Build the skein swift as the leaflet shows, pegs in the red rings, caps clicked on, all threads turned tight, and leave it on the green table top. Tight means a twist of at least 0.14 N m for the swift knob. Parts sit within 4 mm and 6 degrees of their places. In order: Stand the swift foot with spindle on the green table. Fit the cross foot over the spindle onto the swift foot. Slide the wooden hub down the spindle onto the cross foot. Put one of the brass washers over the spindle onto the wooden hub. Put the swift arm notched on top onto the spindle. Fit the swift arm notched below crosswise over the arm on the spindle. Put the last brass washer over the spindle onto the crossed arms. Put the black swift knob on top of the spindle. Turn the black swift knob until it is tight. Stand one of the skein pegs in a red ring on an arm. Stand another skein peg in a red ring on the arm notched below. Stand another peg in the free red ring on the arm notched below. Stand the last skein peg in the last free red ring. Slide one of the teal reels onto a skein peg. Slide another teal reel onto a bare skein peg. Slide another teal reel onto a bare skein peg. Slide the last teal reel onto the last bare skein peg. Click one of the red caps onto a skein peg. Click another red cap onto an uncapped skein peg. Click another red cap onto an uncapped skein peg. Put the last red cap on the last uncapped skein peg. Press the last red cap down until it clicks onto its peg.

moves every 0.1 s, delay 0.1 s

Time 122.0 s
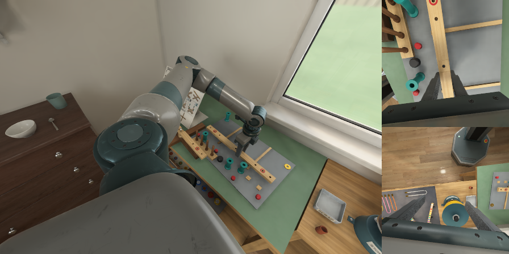C545 R656579230500600500453500588128e630525151 L566661362500600500580500560033e494563393 E562545

Re501500503 L479433510500488500500e469469505
L469441516500483500500
L462450520500479501500
L457462522500476501500
L456471523500475501500
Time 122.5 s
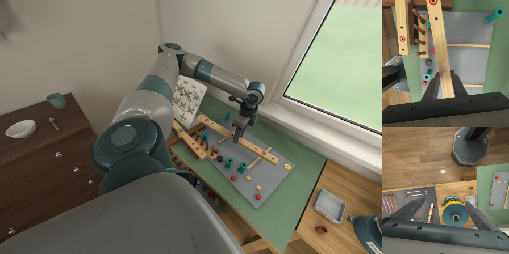C545 R656579230500600500453500588128e630525151 L557638367500600500566500575033e480552395 E562545

L456479523500475500500
L456484523500475500500
L455489523500475501500
L455492523500474501500
L455495523500474501500
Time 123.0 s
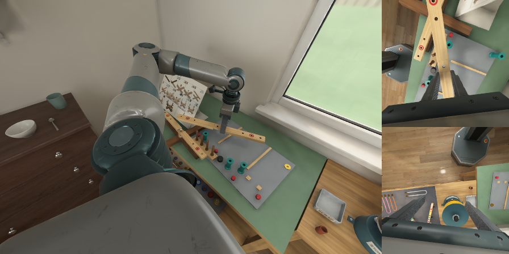C545 R657579231500600500453500588128e630525151 L539630377500600500536500593033e458551394 E562545

L456498523500475500500
L456500523501475500500
L456503523501475501500
L456505523501475501500
L456507522500475501500
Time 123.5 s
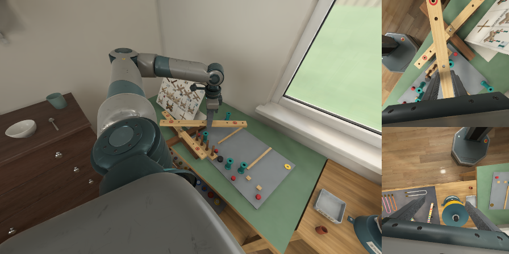C545 R657579231500600500453500588128e630525151 L522631387500600500500500600033e438554389 E562545

L456509522500475500500
L456511523500475500500
L455513523500475500500e467508481
L456517523501475501500e469509481
L457524522501475501500
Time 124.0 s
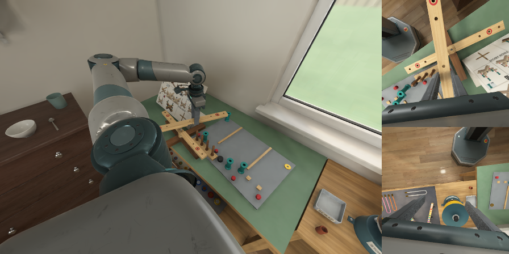C545 R657578231500600500453500588128e630525151 L504635397500600500465500594033e422556381 E562545

L461529519501477501500
L471531514500484501500
L483528508500491500500
L493519502
hold
